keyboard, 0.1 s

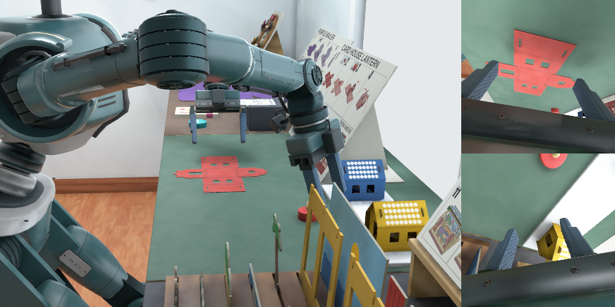R 174 377 941, 28 96 -9, 61 -11 79, 62. L -29 404 1379, 4 85 -53, 100 0 8, 110. Base. Camera 462, 0 31 95, 100 0 0

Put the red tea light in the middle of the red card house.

R> a7 f3 w10 i2 e8 j2 L> a1 f3 w2
